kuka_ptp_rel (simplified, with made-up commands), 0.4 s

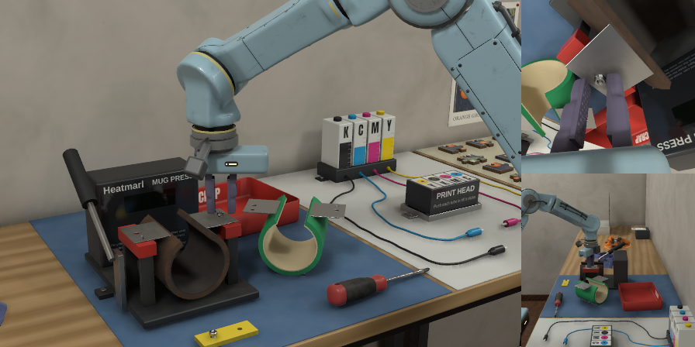R joints -45 30 -10 91 -13 69 44, 477 333 130, 0 0 -100, 49 87 0, 18. Torso joints 417. Camera -409 760 497, 83 -47 -31, -49 -87 0

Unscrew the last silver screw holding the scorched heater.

PTP_REL {A1 -7.69, A2 1.27, A3 -12.54, A4 0.09, A5 7.19, A6 1.12, A7 42.45}
